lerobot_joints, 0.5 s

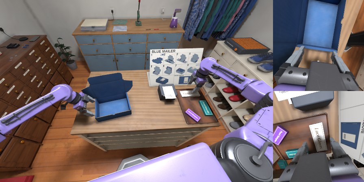R joints 87 80 81 79 -59 -92 -51, 481 -555 957, 2 2 -100, 98 -22 1, 76. L joints 81 54 85 98 -58 -75 -32, 511 171 948, -1 -38 -92, -100 4 -1, 94. Torso joints 828. Base. Head -16 52. Camera 122 -21 1537, 59 -17 -79, -27 -96 0
{"right_j1.pos": 86.6, "right_j2.pos": 79.7, "right_j3.pos": 81.3, "right_j4.pos": 79.0, "right_j5.pos": -59.4, "right_j6.pos": -92.2, "right_j7.pos": -50.8, "right_grip.pos": 81, "left_j1.pos": 81.0, "left_j2.pos": 53.8, "left_j3.pos": 85.0, "left_j4.pos": 98.2, "left_j5.pos": -58.2, "left_j6.pos": -75.4, "left_j7.pos": -31.9, "left_grip.pos": 100, "t1.pos": 827.7, "forward.pos": 0.0, "left.pos": 0.0, "turn_left.pos": 0.0, "pan.pos": -15.7, "tilt.pos": 52.0}

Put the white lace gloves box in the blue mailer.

{"right_j1.pos": 83.0, "right_j2.pos": 76.2, "right_j3.pos": 78.4, "right_j4.pos": 73.2, "right_j5.pos": -61.0, "right_j6.pos": -85.7, "right_j7.pos": -58.1, "right_grip.pos": 81, "left_j1.pos": 79.7, "left_j2.pos": 52.0, "left_j3.pos": 84.1, "left_j4.pos": 95.6, "left_j5.pos": -59.2, "left_j6.pos": -73.9, "left_j7.pos": -33.4, "left_grip.pos": 100, "t1.pos": 827.5, "forward.pos": 0.0, "left.pos": 0.0, "turn_left.pos": 0.0, "pan.pos": -15.7, "tilt.pos": 52.0}
